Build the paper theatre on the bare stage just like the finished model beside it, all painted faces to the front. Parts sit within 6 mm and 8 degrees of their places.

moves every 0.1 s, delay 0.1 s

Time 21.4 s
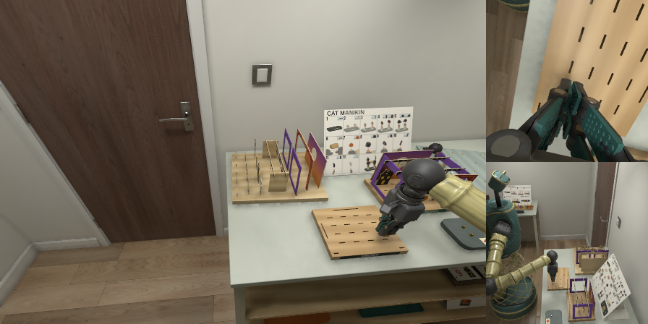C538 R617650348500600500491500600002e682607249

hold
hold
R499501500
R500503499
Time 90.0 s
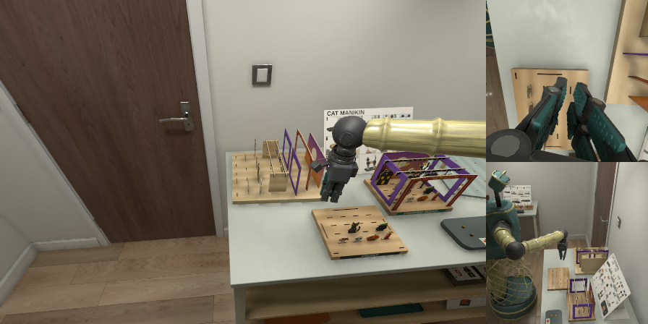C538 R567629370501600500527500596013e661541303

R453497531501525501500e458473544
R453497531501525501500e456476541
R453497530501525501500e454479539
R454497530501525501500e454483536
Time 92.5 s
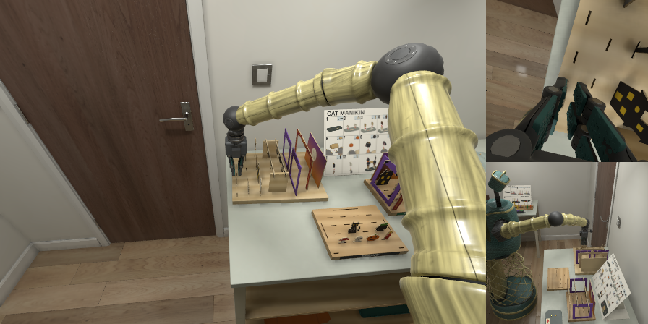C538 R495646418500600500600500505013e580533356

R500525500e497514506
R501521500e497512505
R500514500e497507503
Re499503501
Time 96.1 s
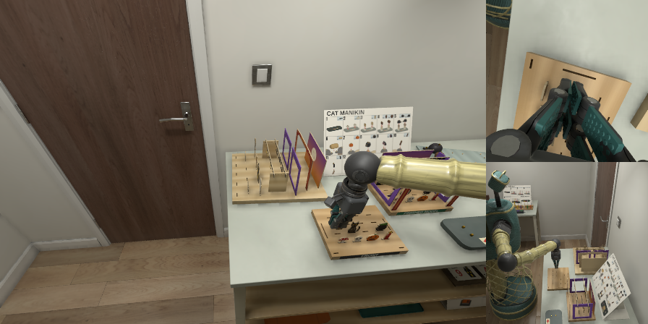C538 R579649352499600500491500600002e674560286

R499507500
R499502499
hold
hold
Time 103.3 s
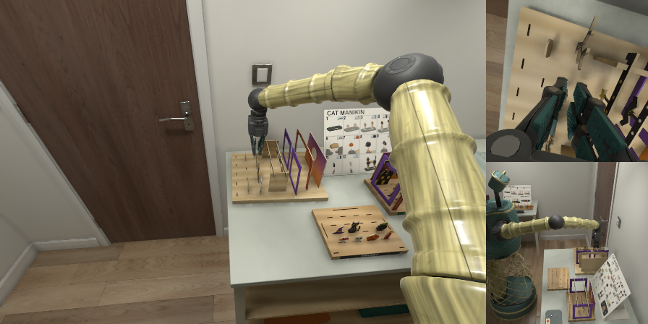C538 R517640445500600500600500505013e584537357

R500528500e499516505
R500521500
R500513499
R500504499500500500500
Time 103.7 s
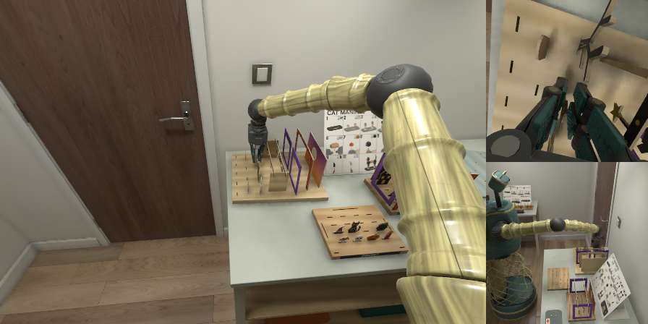C538 R517650445500600500600500505013e583542358

R499500499500500500487
R500499500
R500500500
hold
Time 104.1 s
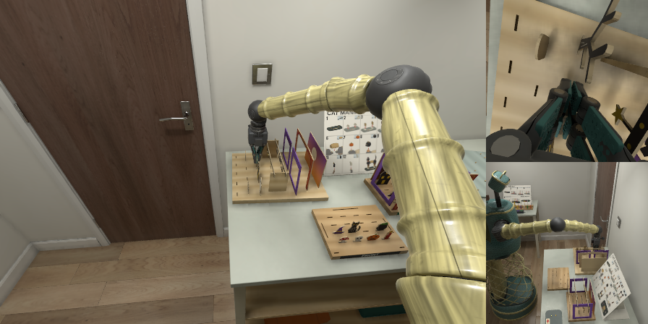C538 R517650445500600500600500505003e583542358

R500497500
R500490500
R500479500
R499465499e504484494
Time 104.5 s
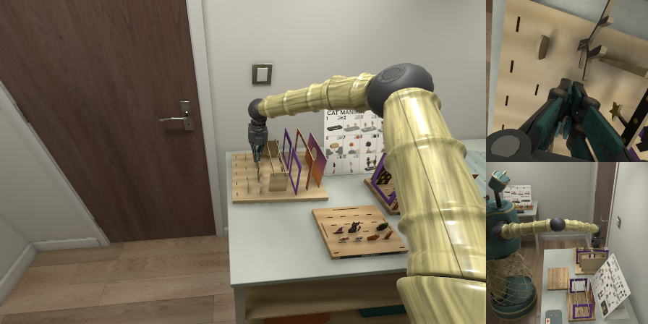C538 R517646445500600500600500505003e584540357

R499455499e506481492
R500450500e504478491
R502450498e504477490
R507456493499499500500e510478488
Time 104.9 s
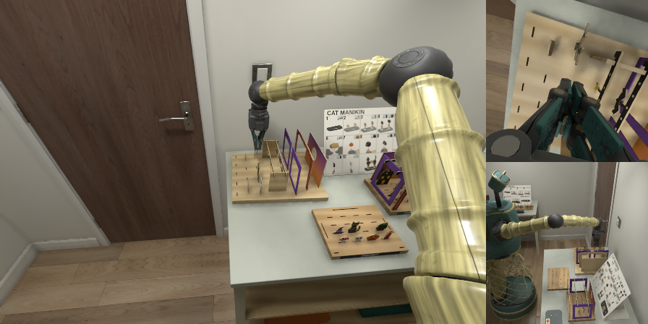C538 R518625445500600501600500505003e586531353

R516463486499496500500e520479485
R528470477500492500500e534480480
R536476471500488500500e543484476
R539477468499484500500e546488474
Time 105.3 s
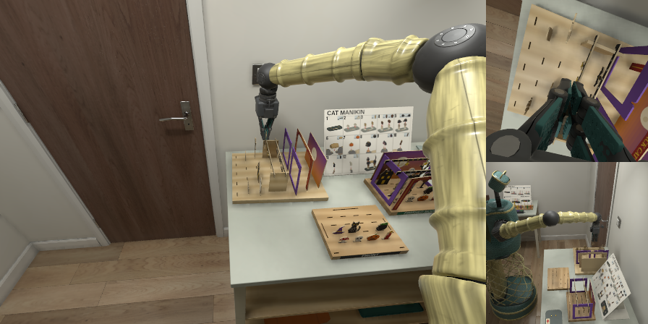C538 R528612436500600501599500516003e600522345

R539478468499481499500e546491473
R538480468499479499500e546495472
R539482467499478500500
R541485467499478500500
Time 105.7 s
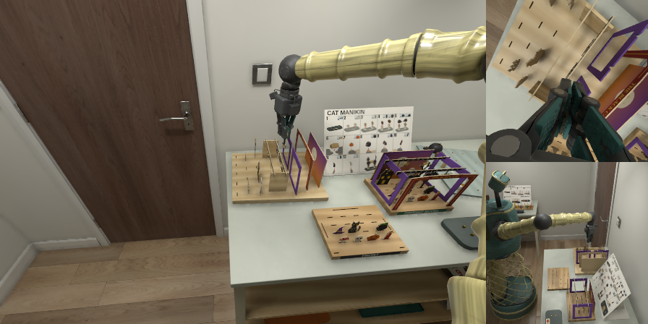C538 R545603422500600501590500544003e620519332

R542488465499478499500
R542492465499478499500e545510467
R541495465499477499500e545516467
R542498466499477500500e544519466
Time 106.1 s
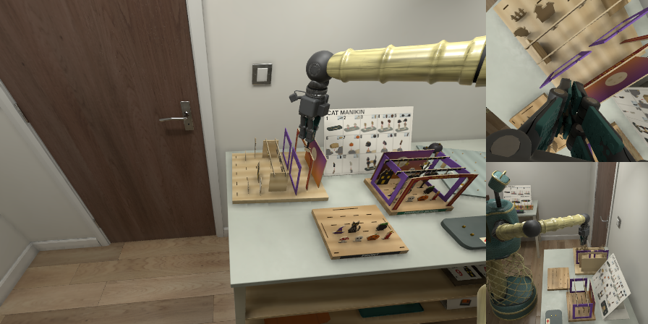C538 R563599408500600501570499571003e641523318

R542502466499478500500e541521466
R541509465499478499500e540526465
R539517467499479499500
R537526470499480499500
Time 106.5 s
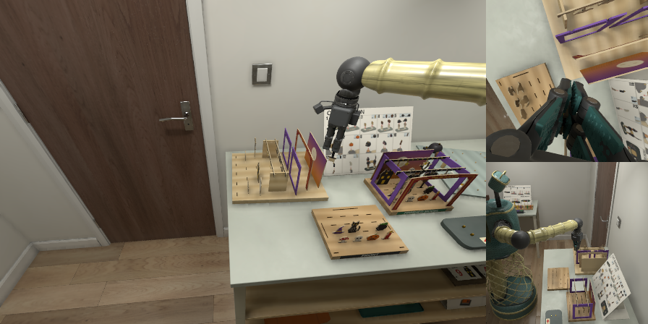C538 R580603393500600501544499590003e658534302

R534532472499482499500
R533534473499482499500
R533533473499482500500
R533533472499482500500
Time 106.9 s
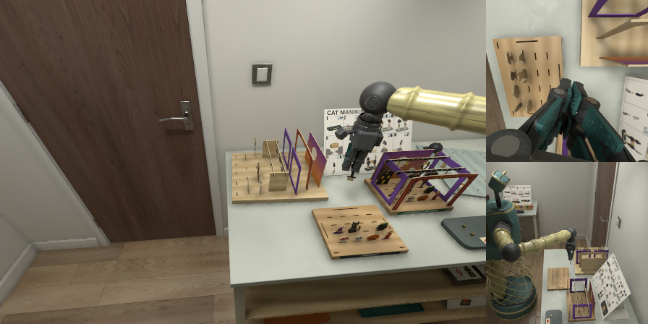C538 R595617381500600500518500598003e671549289

R533533472500483500500
R533533473500485499500
R532534473500488499500
R528535476500492499500
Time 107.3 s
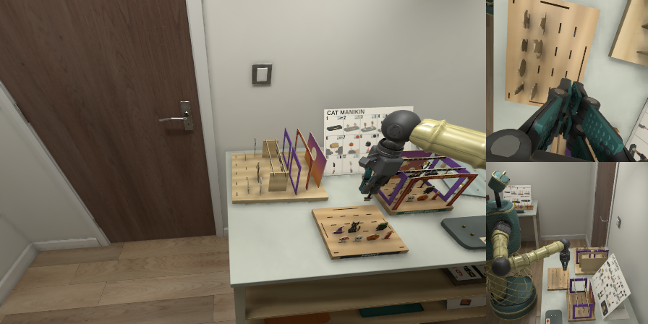C538 R609631370500600501496499600003e680571272

R522533481500495500500
R512527489
R503519496499499499500
R499509500
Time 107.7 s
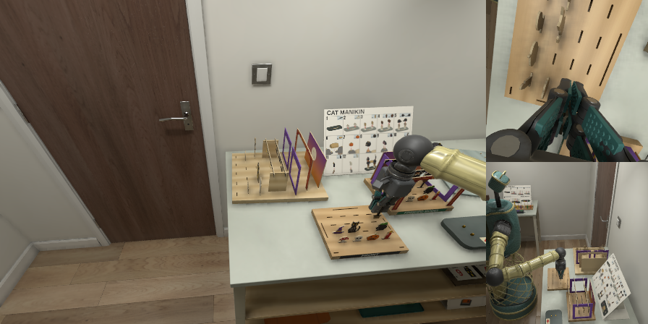C538 R615644364500600500491500600003e681582265

R498503501
hold
R499500499
hold
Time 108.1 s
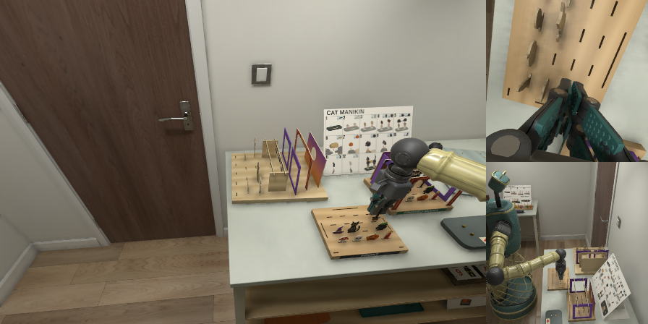C538 R615645364500600500491500600003e682581265

R500500500
R500501500
R499502500
R499504500
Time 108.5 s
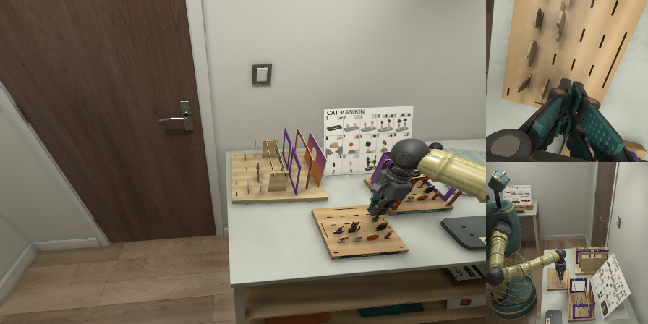C538 R616645364500600500491500600003e682582265

R499504499
R499505499
R500505500
R500505500
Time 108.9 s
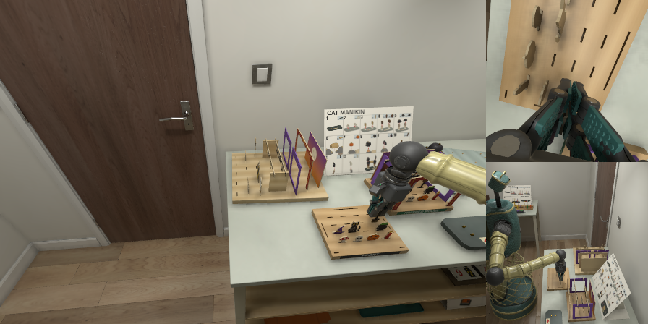C538 R616648364500600500491500600003e682581265

R499505500501501500500
R499505500
R499505500
R500504500
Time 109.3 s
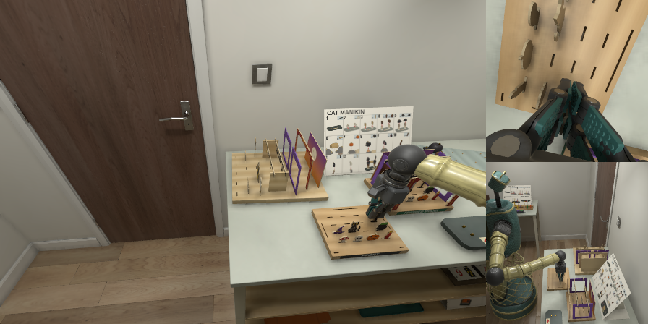C538 R616650364500600500491500600003e682582265

hold
hold
R500500500
hold
hold
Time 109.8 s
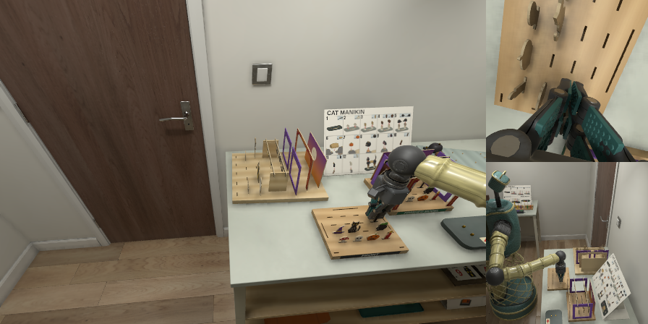C538 R616650364500600500491500600003e682582265

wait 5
R499500500500500500510
R499500500500500500507
hold
hold
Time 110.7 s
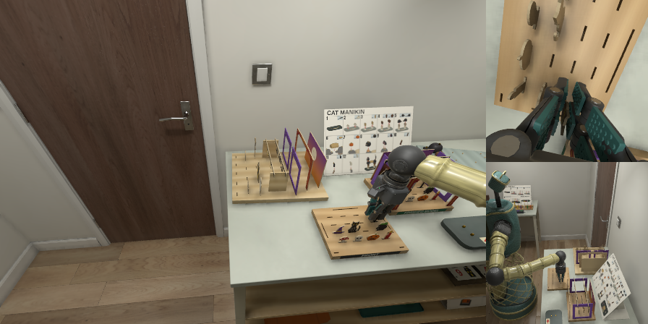C538 R616650364500600500491500600013e682582265

R500498499
R500492499
R499484500
R499470500
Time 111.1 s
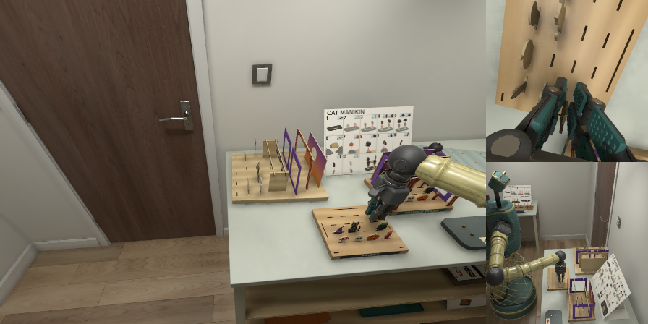C538 R616648364500600500491499600013e682582264

R498458500
R494457504
R488463510499501500500
R477471520499505500500
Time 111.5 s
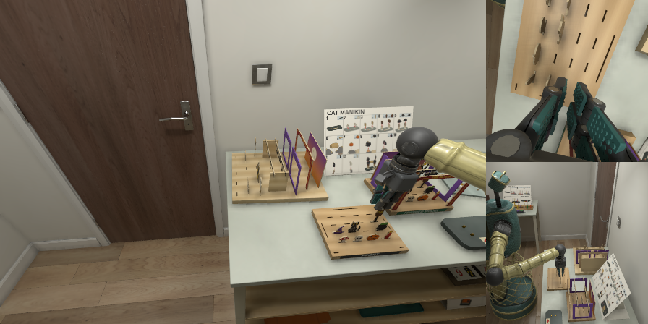C538 R614632366500600501492499600013e681577268

R466476529500509500500
R461478532500512499500
R460478532500515500500
R460478533500517500500
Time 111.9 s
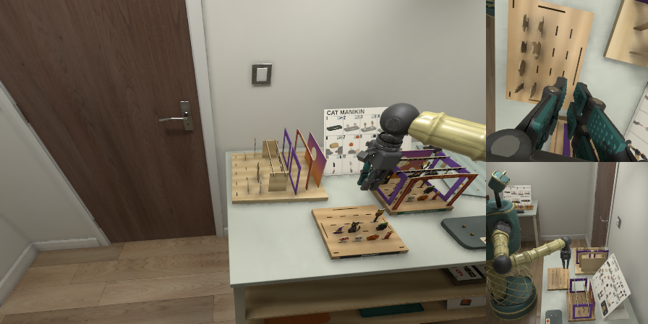C538 R600622377501600500506500600013e672552286

R461479533500518500500
R461481534501518501500e467464539
R460484534501518501500e466470538
R460490534501519500500e463473539
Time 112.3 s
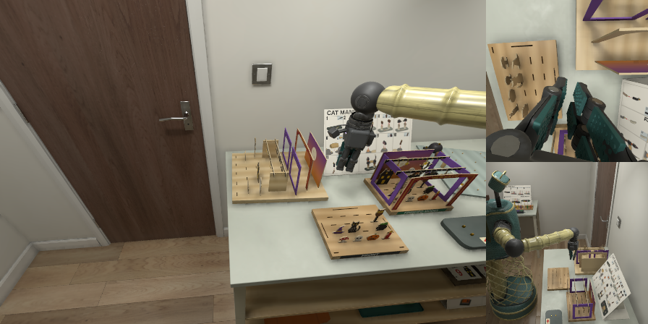C538 R584613392500600500532500595013e658534304

R458495536501520500500e460476539
R458499536501519501500e459481538
R458500536501519501500e457484537
R459501535501520500500e456488536
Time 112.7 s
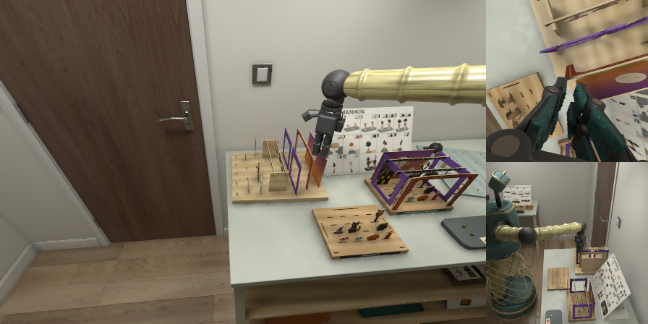C538 R566611407500600499557500582013e639525320

R458502536501520500500e455491535
R458504536501519500500e455494533
R458508536501519501500e454498532
R459510535501519501500e453502531
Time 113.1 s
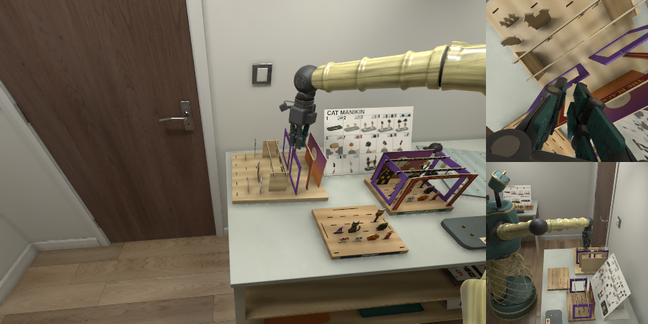C538 R549612423500600499578500562013e619522335

R460511535501520500500e452505530
R460511536501520500500e451507528
R459511536501519500500e450510527
R459511535501519500500e450513525
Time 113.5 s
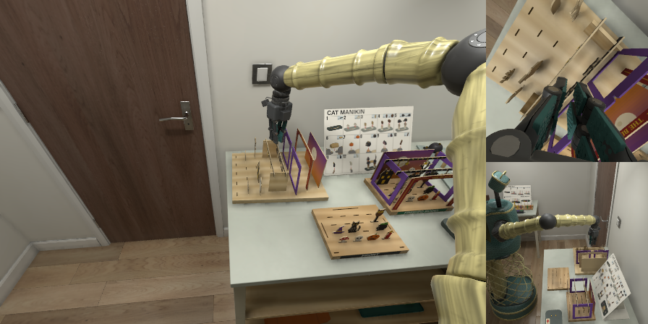C538 R531616438500600499593500537013e597525348

R459511535501519500500e449517524
R460511536502517500500
R461511535502514500500
R466517530501510500500
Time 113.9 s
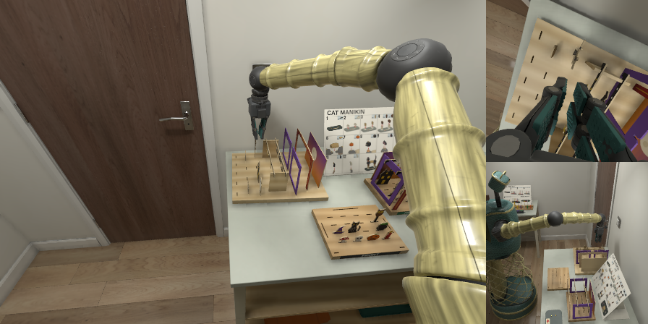C538 R514621453500600499599500512013e574533357

R473525523501506500500
R486536514e481528510
R496541505e496525507
R502536501
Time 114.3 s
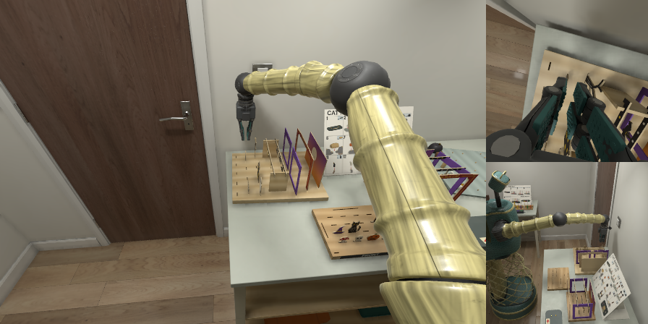C538 R504633461500600499600500505013e563545362

R502526500
R500513499
R500504499
hold
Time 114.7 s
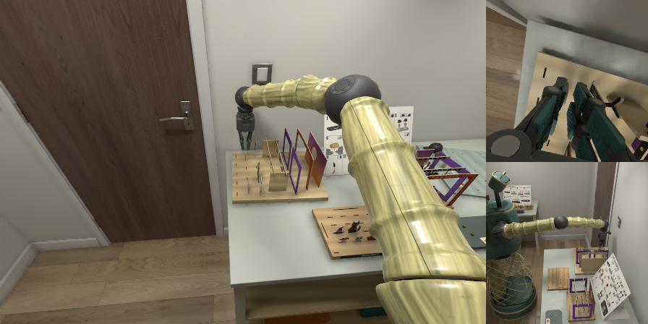C538 R504642461500600500600500505013e563548363

hold
R500506500
R501512500
R501518500
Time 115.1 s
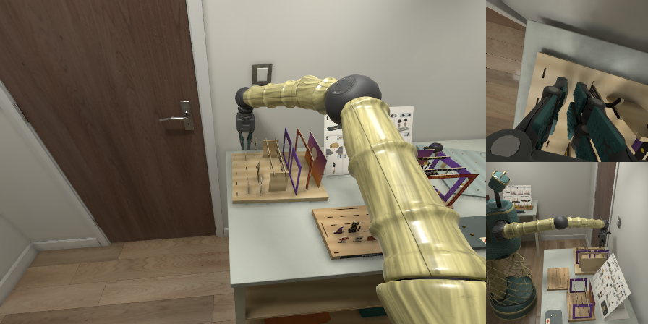C538 R505644461500600500600500505013e563550363

R500520500
R499518500
R500512500
hold
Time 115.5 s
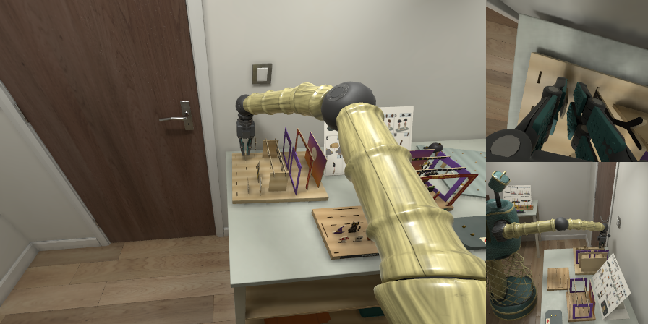C538 R505652461500600500600500505013e562554364

R500501500500500500487
hold
hold
hold
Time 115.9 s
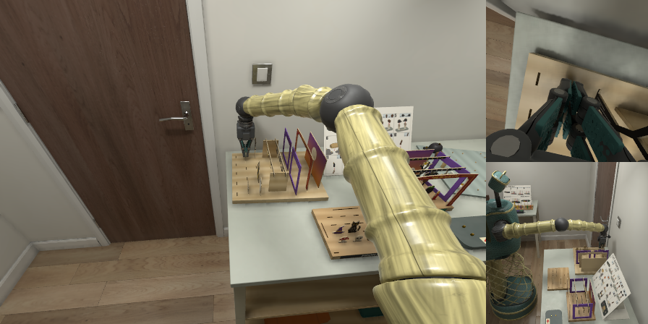C538 R505653462500600500600500505003e562554364

R500498500
R500492500
R500483499e504493499
R500470499e506487497
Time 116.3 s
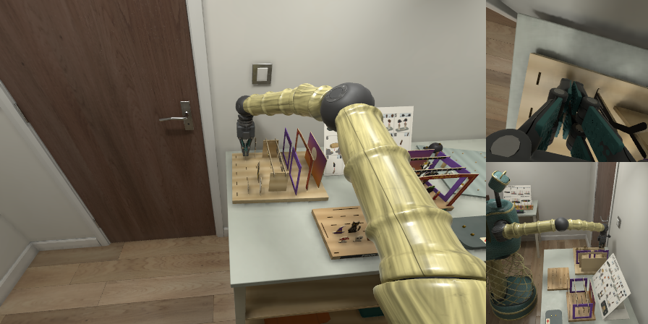C538 R505649461500600500600500505003e562552364

R500461499
R500453500
R501453498
R509460490500498500500
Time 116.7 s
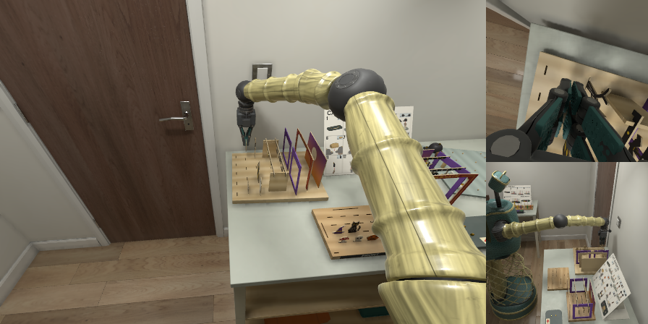C538 R505631461500600500600500505003e564542361

R519469480500496500500e532473488
R529476472499492500500
R535480466499488500500
R536482464499485500500
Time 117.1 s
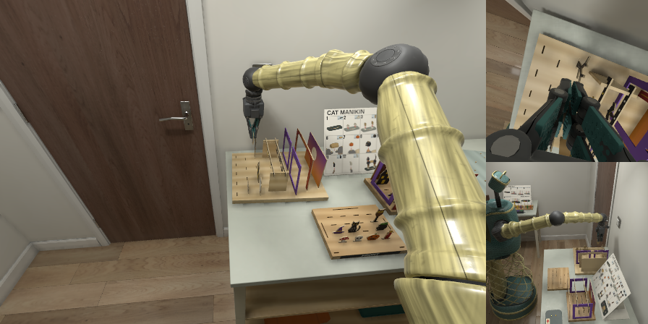C538 R516620450500600501599500516003e581529354

R536481463499482500500e551481477
R536482464499481500500e551486476
R537483464499481500500e549488475
R537482463499481500500e548490473
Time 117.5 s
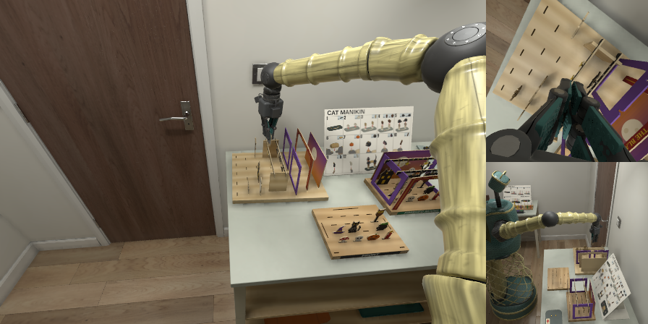C538 R532612435500600501591500542003e603522343

R536482463498480499500e546493472
R536484463499480499500e546496470
R537487463499480500500e546499469
R538488462499480500500e546503467
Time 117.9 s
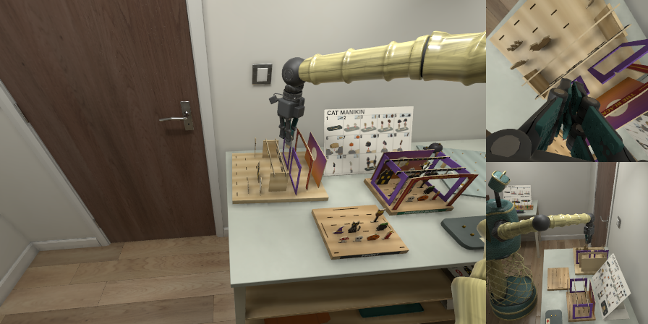C538 R547605419500600501575499566003e624520330

R538489462499480500500e545507467
R538493461499480499500e544510466
R538498462499480499500e542514466
R538506462499480499500e541519466
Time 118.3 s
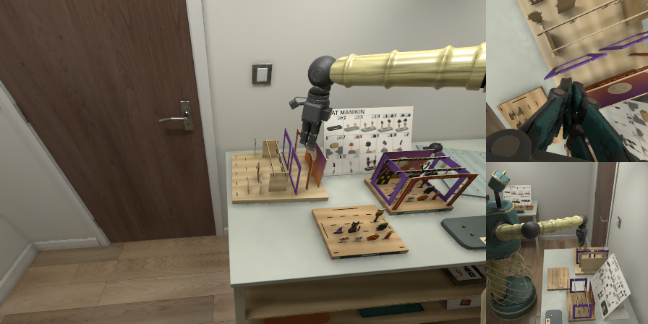C538 R564602403500600501552499585003e643524315

R536514464498480500500e539524468
R534523466499481500500e536528470
R531530469499483499500e533531472
R530534470499484499500
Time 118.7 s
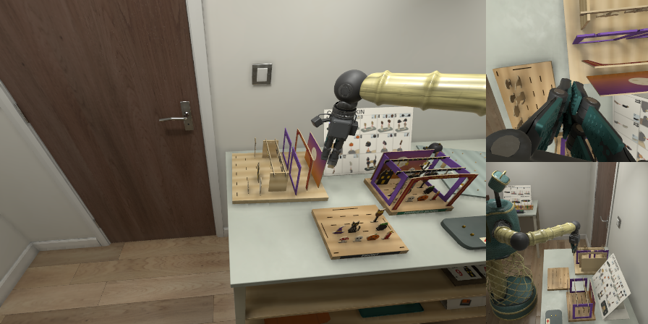C538 R578611388500600501527499596003e659536302

R529534471499485500500
R529534470500485500500
R529534470500485499500
R529534470500487499500
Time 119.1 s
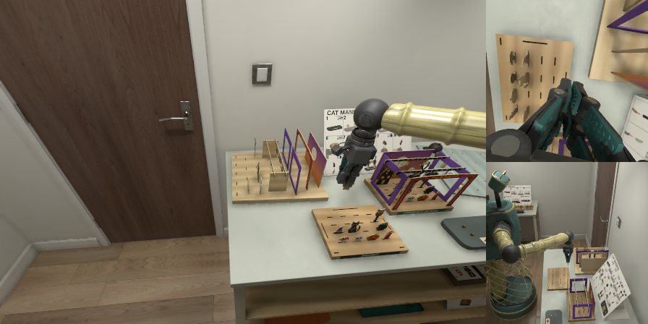C538 R591626376500600501504499600003e671551288

R528533472499489500500
R526534473499492500500
R522535477500495499500
R512529486
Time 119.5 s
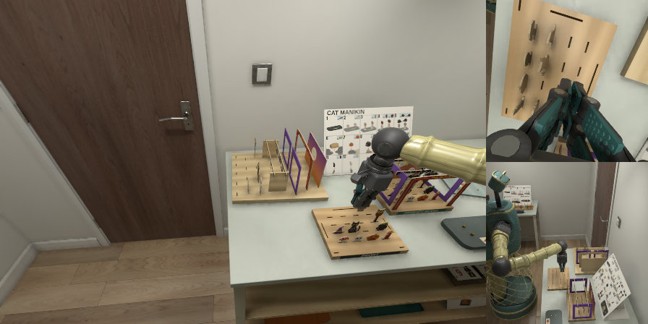C538 R602641364499600500492500600003e679570274

R504521495
R500512499
R498505500
R498501499
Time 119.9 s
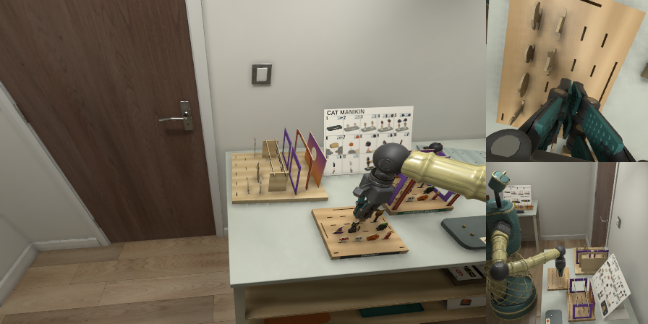C538 R603648363500600500491500600003e680572273

hold
hold
R500500500
hold
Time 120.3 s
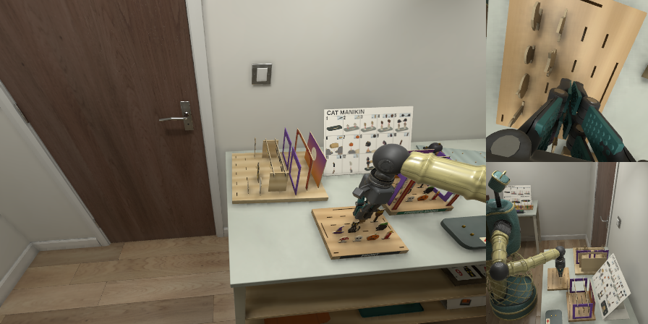C538 R603648363500600500491500600003e680572272

hold
R499499500
R498499500
hold
